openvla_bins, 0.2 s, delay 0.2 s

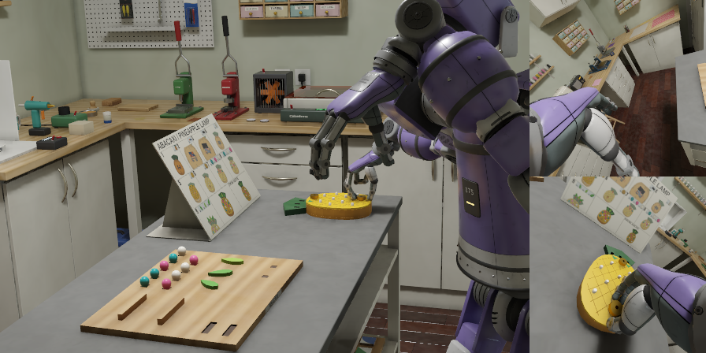R 281 56 2279, 6 96 26, -90 -6 43, 31, tips 15 24 124, 23 70 125, 7 70 126, -10 40 66. L 129 -19 1160, 4 97 26, 93 -13 35, 96, tips 15 12 123, 21 -106 124, 4 -106 125, -13 -107 122. Base. Camera 1569, -4 -96 -26

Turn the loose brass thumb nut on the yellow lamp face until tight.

128 128 128 127 114 125 82 128 128 128 128 128 128 128 128 128 128 128 128 128 128 128 128 128 128 255 128 128 128 128 128 128 128 128 128 128 128 128 128 128 128
